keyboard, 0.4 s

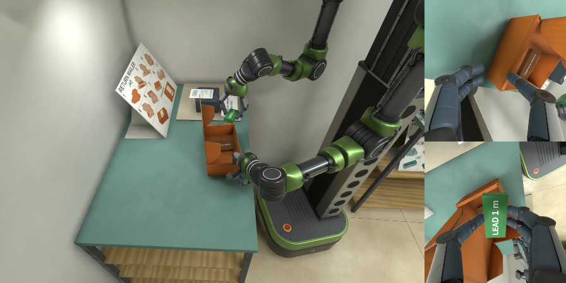R 70 635 760, -10 98 -15, 95 6 -29, 35, tips 0 -26 145, 12 27 146, -12 25 146. L 83 723 537, -21 85 49, -38 -53 76, 40, tips 0 29 145, 12 -28 147, -12 -28 147. Base. Camera 1646, -1 73 69, 100 2 0

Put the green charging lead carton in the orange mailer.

R> a28 f41 s91 i8 q20 l3 x14 L> x15 thumb 0 -1 0
